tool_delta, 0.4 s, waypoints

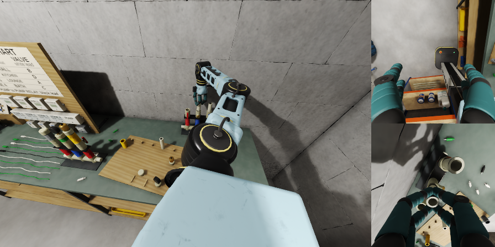R 91 454 688, -2 100 0, 40 1 -92, 0, tips 19 -6 131, 19 5 131, -19 4 131, -19 -6 131. L -301 267 -269, 0 100 0, 27 0 96, 112, tips 19 66 131, 19 -66 131, -19 -66 131, -19 66 131. Base. Head -74 43. Camera 714, 0 68 73, 100 0 0

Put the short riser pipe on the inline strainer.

R500500520500500500501t500511495i500483491m500483491r500517492 L500500500 B500500500 E501500
